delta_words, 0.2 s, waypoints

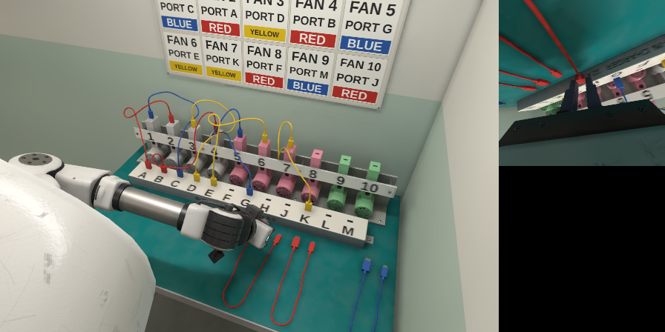R 17 641 531, 33 70 63, -82 -12 56, 16. Base. Camera 691, -1 65 76, 100 1 0

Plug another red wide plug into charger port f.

R left 15 up 29 away 6 tipaway 7 cw 15 tipleft 15 close 16 B500500500
